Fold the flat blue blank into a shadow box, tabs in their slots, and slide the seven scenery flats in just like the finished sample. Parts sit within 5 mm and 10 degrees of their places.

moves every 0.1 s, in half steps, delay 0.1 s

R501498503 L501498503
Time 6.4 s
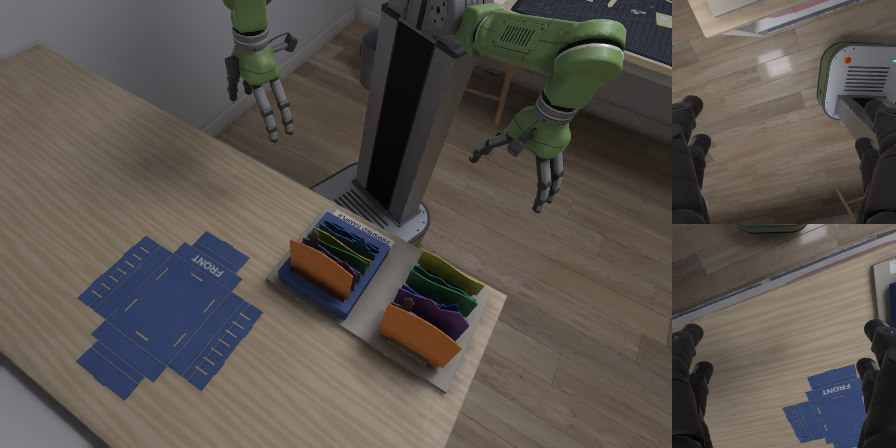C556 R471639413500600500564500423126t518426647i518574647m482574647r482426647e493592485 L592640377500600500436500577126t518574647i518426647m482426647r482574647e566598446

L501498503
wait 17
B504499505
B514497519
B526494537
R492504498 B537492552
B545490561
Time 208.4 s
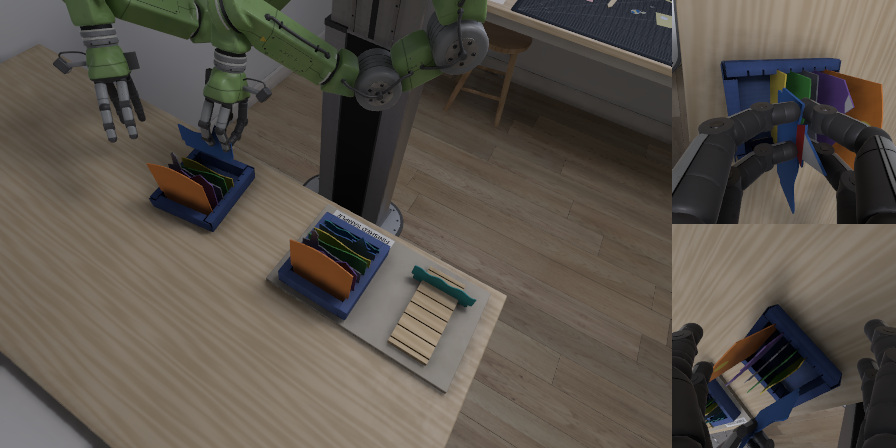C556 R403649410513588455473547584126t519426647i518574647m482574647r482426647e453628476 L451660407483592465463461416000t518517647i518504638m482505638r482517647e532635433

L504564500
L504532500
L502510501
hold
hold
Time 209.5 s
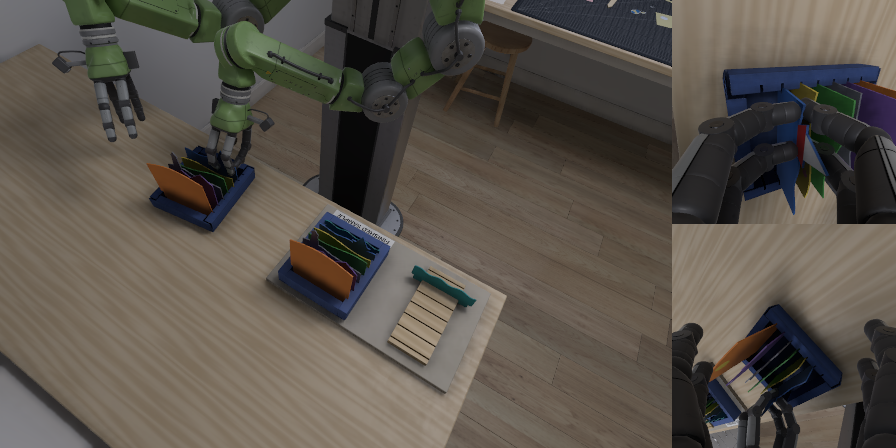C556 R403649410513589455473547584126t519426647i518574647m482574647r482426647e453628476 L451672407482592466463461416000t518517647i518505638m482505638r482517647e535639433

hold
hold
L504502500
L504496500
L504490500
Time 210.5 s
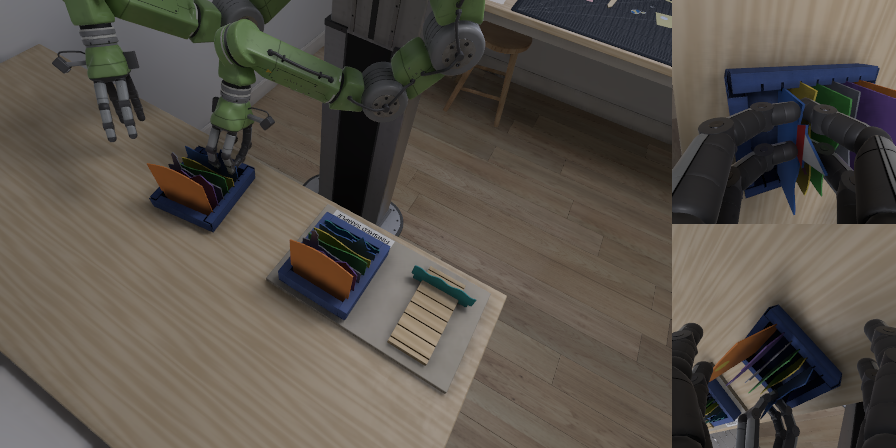C556 R403649410513589455473547584126t519426647i518574647m482574647r482426647e453628476 L452672407483592466463462415000t518517647i518505638m482505638r482517647e535639433

L502512501
hold
hold
hold
L503494499
L503488499
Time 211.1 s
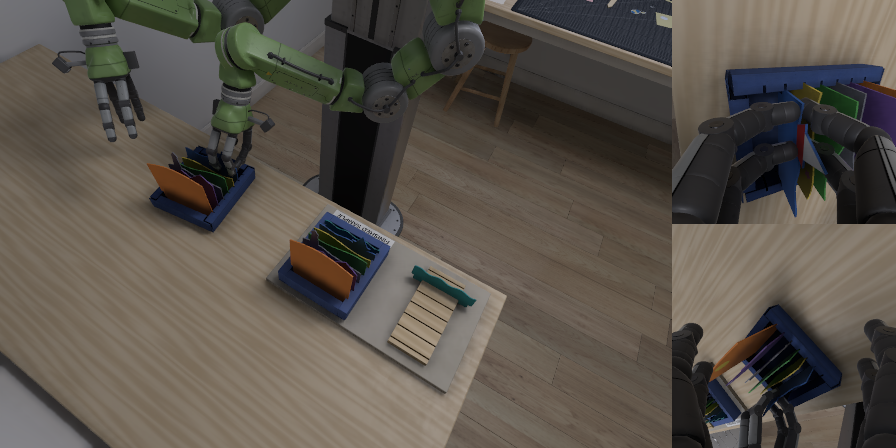C556 R403649410513589455473546584126t519426647i518574647m482574647r482426647e453628476 L452673407483592466463462415000t518517647i518504638m482505638r482517647e535640433

L502490501
L502496501
hold
hold
L503498502499500497500
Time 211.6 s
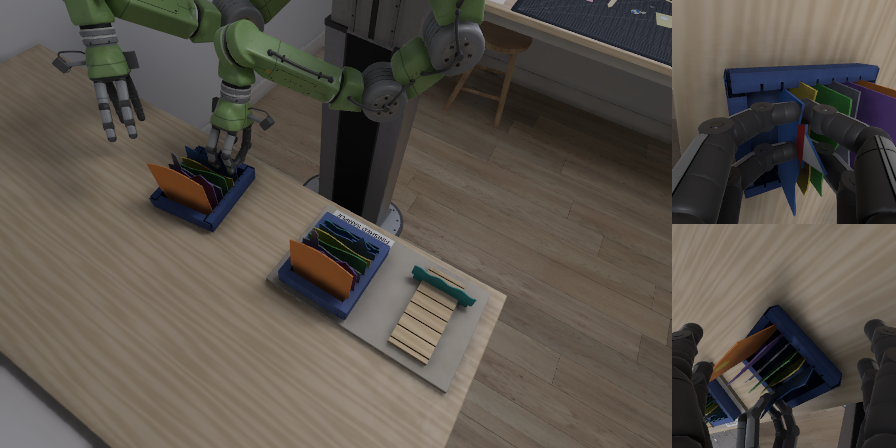C556 R403649410513589455473547584126t519426647i518574647m482574647r482426647e453628476 L451672407483592466463462415000t518517647i518505638m482505638r482517647e535639433

L504496500498500496500
hold
hold
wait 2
L503506502
L503514502
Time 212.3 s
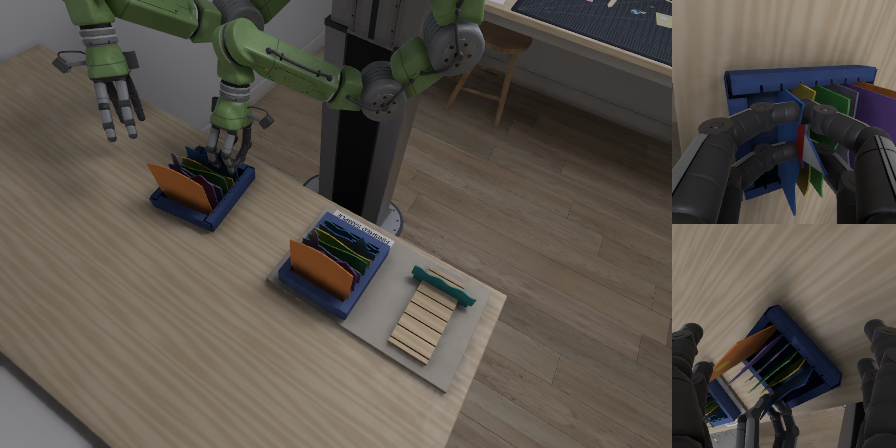C556 R403649410513589455473547584126t519426647i518574647m482574647r482426647e453628476 L452672407484592465462461416000t518517647i518505638m482505638r482517647e535639433

hold
L502502501500500500500
hold
hold
L503508499
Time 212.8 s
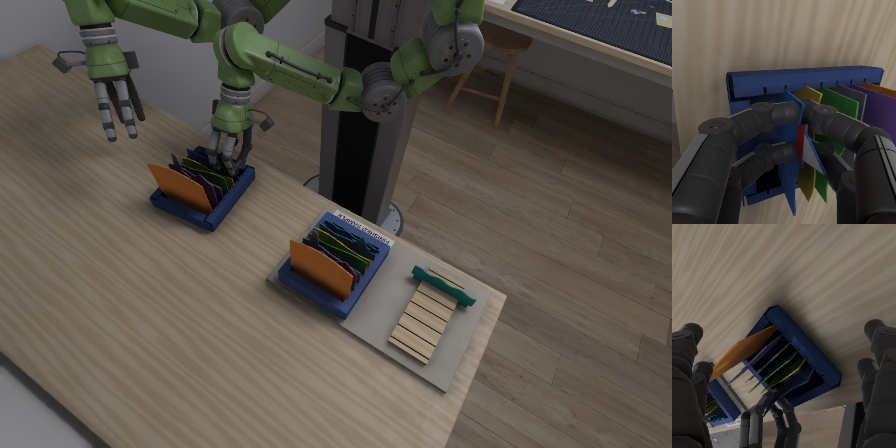C556 R403649410513589455473547584126t519426647i518574647m482574647r482426647e453628476 L452673407484592465462462416000t518517647i518505638m482505638r482517647e535639433

L503516499
L502514501
L502510501
hold
hold
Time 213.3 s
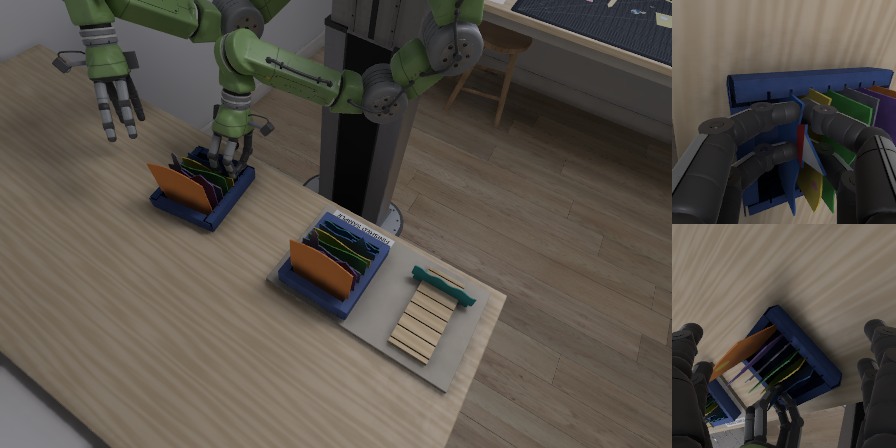C556 R403649410513589455473546584126t519426647i518574647m482574647r482426647e453628476 L452677407485592465462462416000t518517647i518505638m482505638r482517647e535640433

hold
Lt500506500i500494503m500494503r500503499
hold
Lt500505499i500494503m500494503
Lt500501500i500496503m500496503r500502500
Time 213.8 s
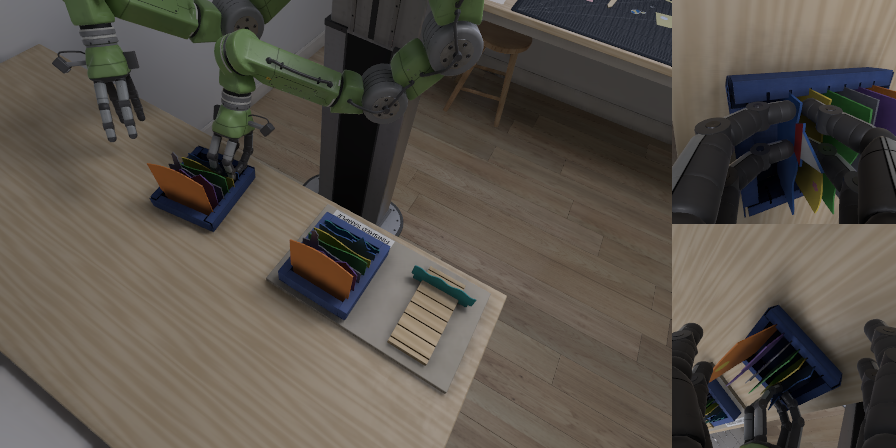C556 R403649410513589455473547584126t519426647i518574647m482574647r482426647e453628476 L452677407484592465462462416007t518522646i518500640m482500640r482519646e536640433

Lt500498500i500498502m500498502r500501500
hold
Li500499501m500499501r500499500
Li500499501m500499501
Li500499501m500499501
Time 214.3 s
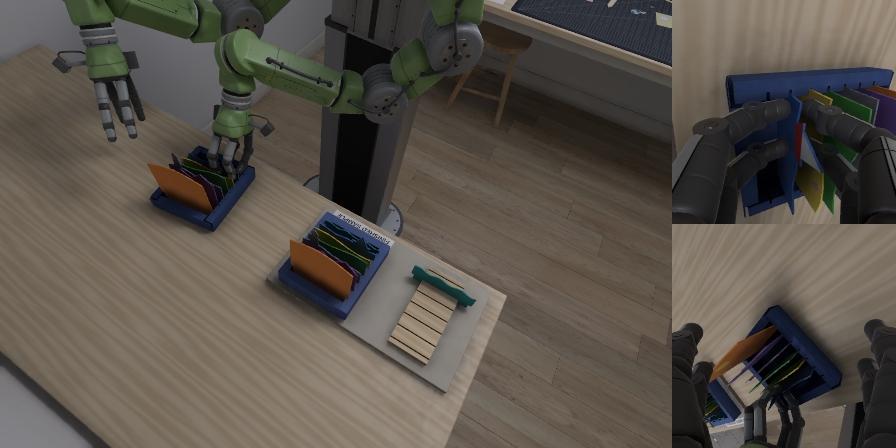C556 R403649410513589455473547584126t519426647i518574647m482574647r482426647e453628476 L452677407484592465462462416007t518520646i518497643m482497643r482520646e536640433

Li500498501m500498501
Li500498502m500498502
Lt500499500i500498502m500498502
Li500498501m500498501
Li500498501m500497501
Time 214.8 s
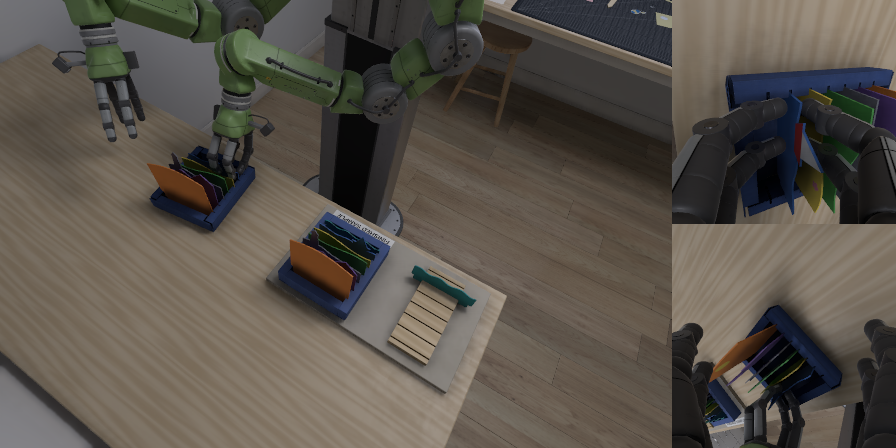C556 R403649410513589455473547584126t519426647i518574647m482574647r482426647e453628476 L452677407484592465462462416009t518519646i518494645m482494645r482519646e535640433

L502488501i500498501m500498501
L503474499
L504454498i500499501
L507436497
L516422484
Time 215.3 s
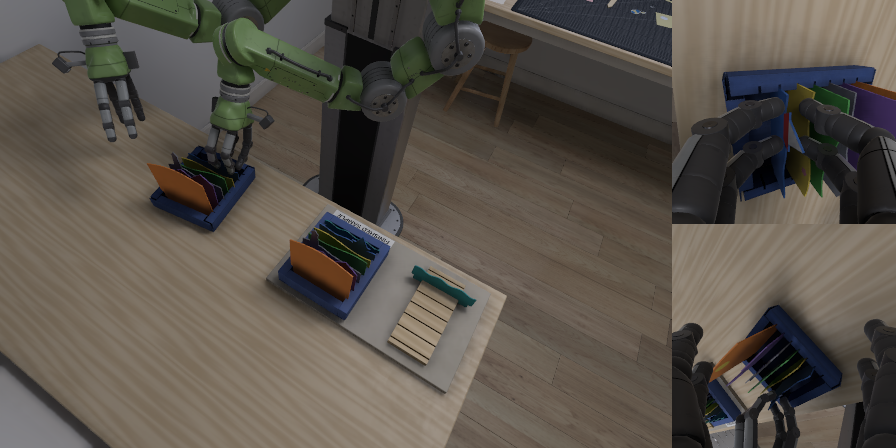C556 R403649410513589455473547584126t519426647i518574647m482574647r482426647e453628476 L452667406484592465462462416011t518519646i518492647m482492646r482519646e534638433

L530414469
L546424450501502498500
L557438436
L565454427501502498500
L570466421501502498500
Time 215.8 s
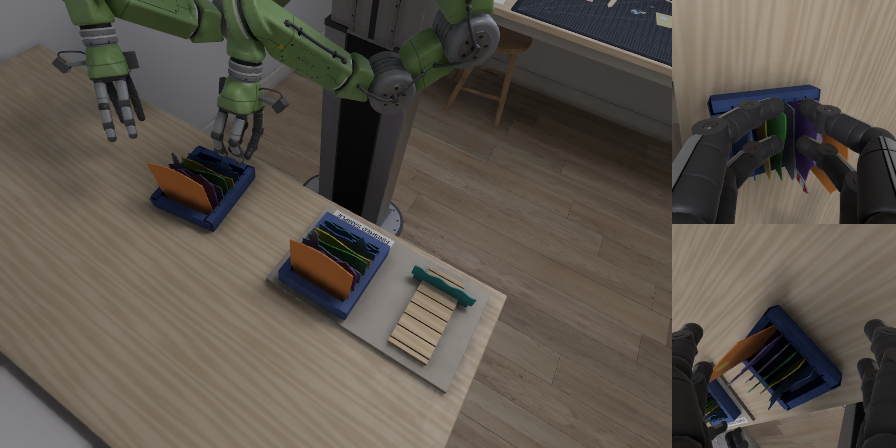C556 R403649410513588455473547584126t519426647i518574647m482574647r482426647e453628476 L464649392484593466460463416011t518519646i518492647m482492646r482519646e538631430

L571476419501502498500
L573482420499502497500
L575486421498502499500
L577488422500502500500
L577490422501502498500
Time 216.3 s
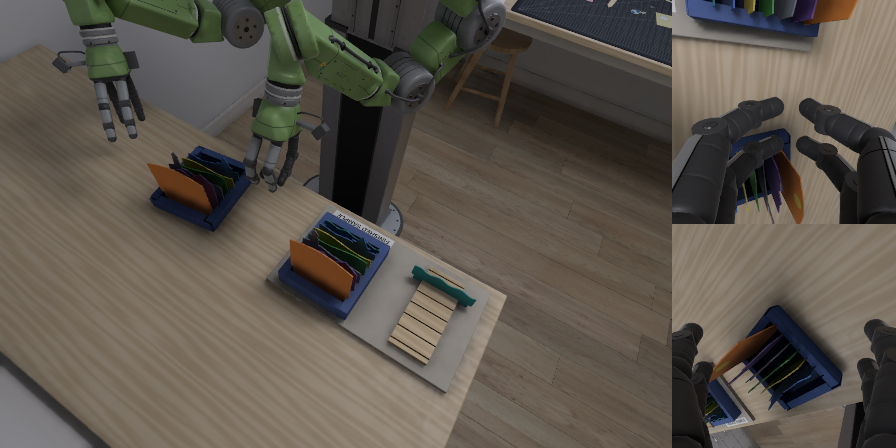C556 R403649410513588455473547584126t519426647i518574647m482574647r482426647e453628476 L484644370483593468458464417011t518519646i518492647m482492646r482519646e545629428

L577492422
L577496425499502497500
L579498426
L579500426498502499500
L580500429500502500500
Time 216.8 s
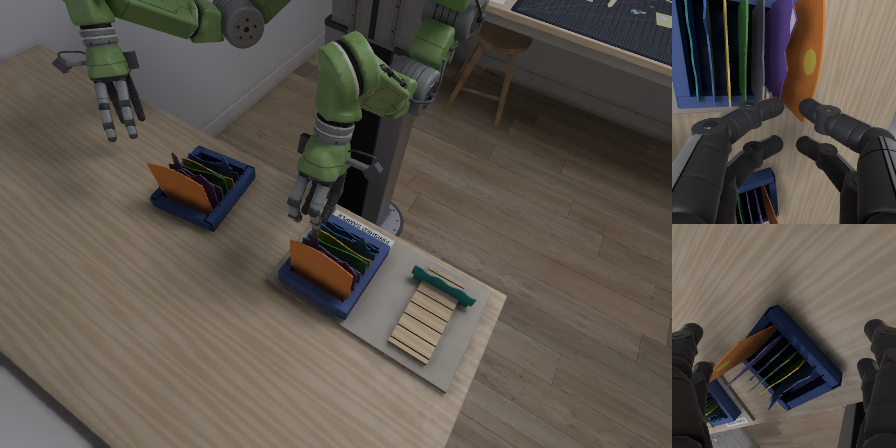C556 R403649410513589455473547584126t519426647i518574647m482574647r482426647e453628476 L504644349483594469456465417011t518519646i518492647m482492646r482519646e547628424

L583504431
L586506435499502497500
L590512442499502497500
L593516453500502500500
L597524474501502498500
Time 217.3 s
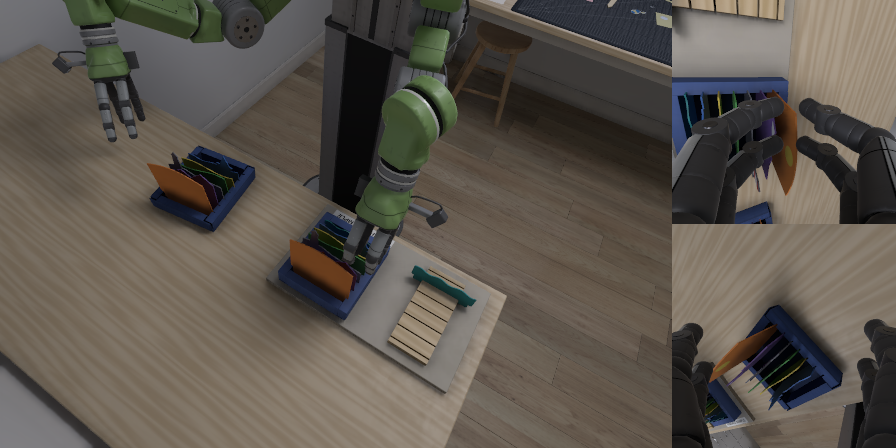C556 R403649409513589455473546584126t519426647i518574647m482574647r482426647e453628476 L530647331483594471454466418011t518519646i518492647m482492646r482519646e550627416

L598534496501504498500
L592542522
L583548545499502497500
L572554555502504497500
L563558554
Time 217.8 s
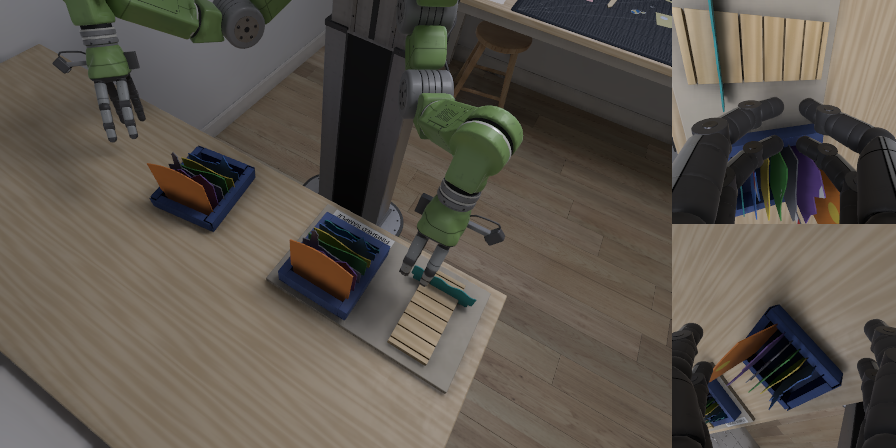C556 R403649410513589455473546584126t519426647i518574647m482574647r482426647e453628476 L551658338483595472451467419011t518519646i518492647m482492646r482519646e555631425

L548560540501502498500
L531560526
L515540514
hold
hold
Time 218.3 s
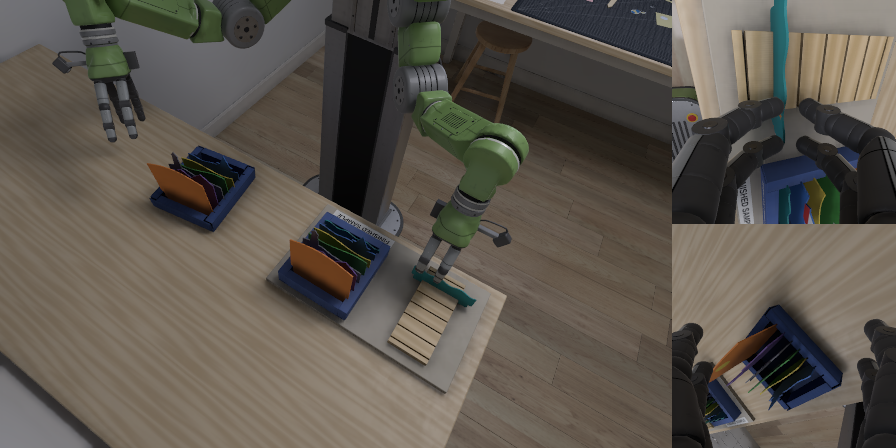C556 R403649409513589455473546584126t519426647i518574647m482574647r482426647e453628476 L559670345483595473450468420011t518519646i518492647m482492646r482519646e554635433

hold
hold
L502512501
L504524500
L504524500
L503516502
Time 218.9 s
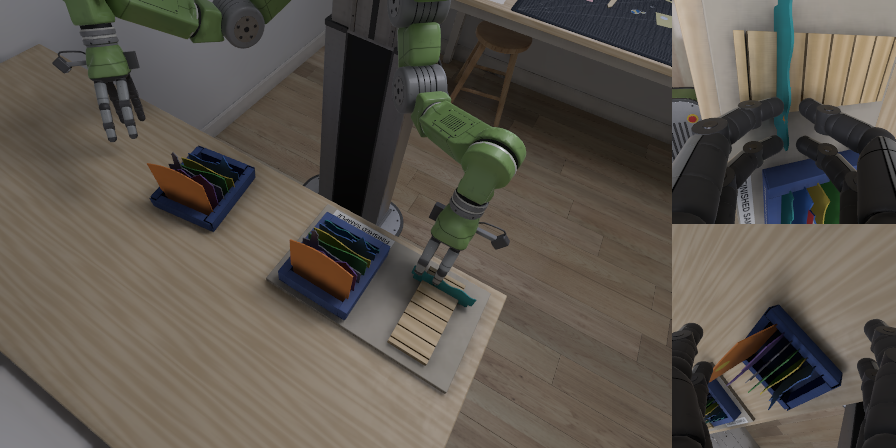C556 R403649409513589455473546584126t519426647i518574647m482574647r482426647e453628476 L559674344483595473450468420011t518519646i518492647m482492646r482519646e554636433

L502508504
hold
hold
hold
Lt500495500i500507497m500507497r500497500
hold
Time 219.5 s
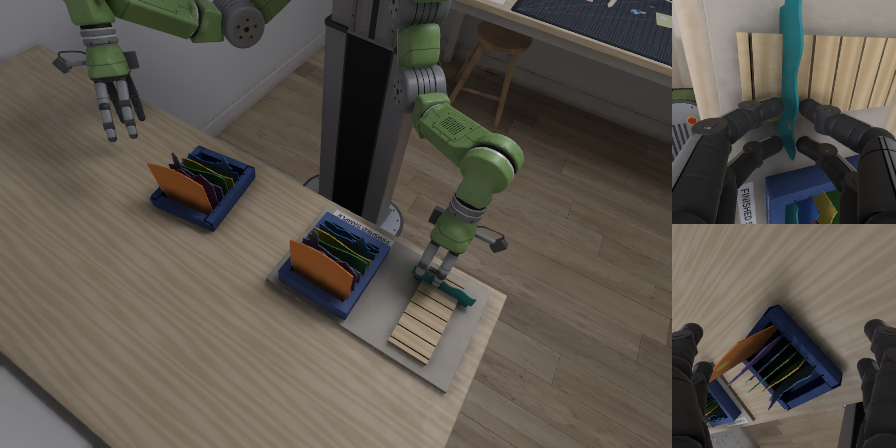C556 R403649410513589455473546584126t519426647i518574647m482574647r482426647e453628476 L559675345483595473450468420009t518518646i518493646m482494646r482519646e554637434

Li500507497m500507497r500497500
Li500505497m500505497r500497500
hold
Lt500499500i500504497m500505497
Lt500498500i500505497m500506497r500498500
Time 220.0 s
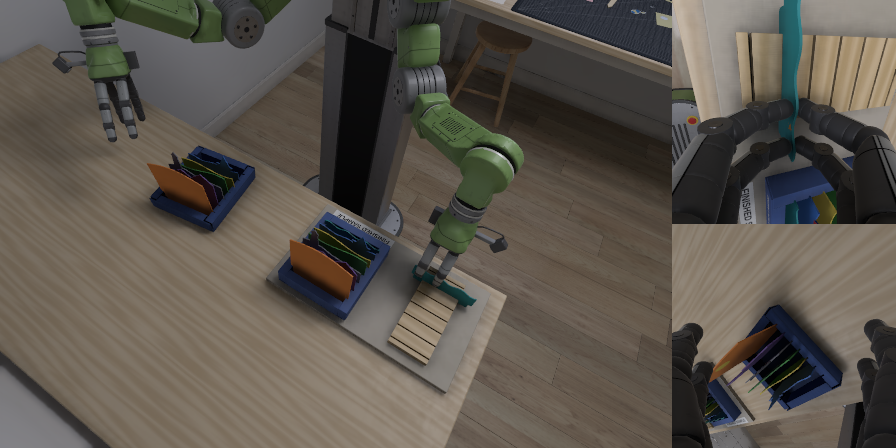C556 R403649410513589455473546584126t519426647i518574647m482574647r482426647e453628476 L559675345483595473450468420000t518515647i518500643m482500642r482516647e554637434

Lt500497500i500505497m500506497r500497500
Lt500496499r500496500
Lt500495498r500495499
Lt500494498i500503499m500504498
hold
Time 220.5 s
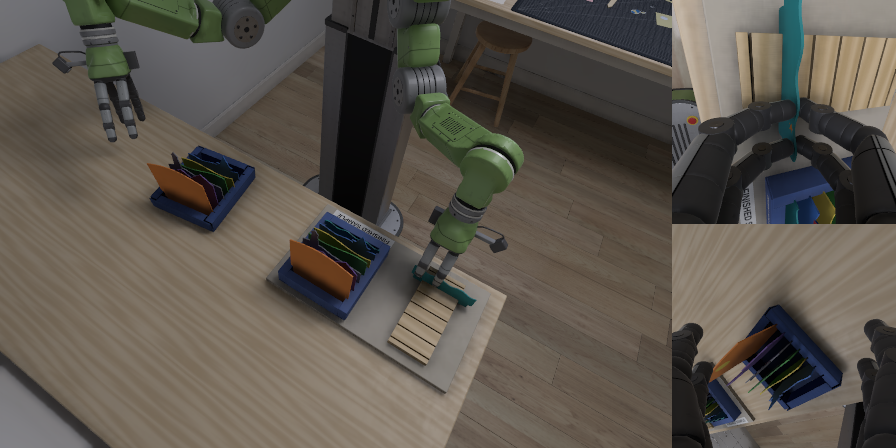C556 R403649410513589455473546584126t519426647i518574647m482574647r482426647e453628476 L559675345483595473450468420000t518515647i518502641m482502641r482515647e554637434

L501496503
L501486503
L500472500
L492452493
L480436486
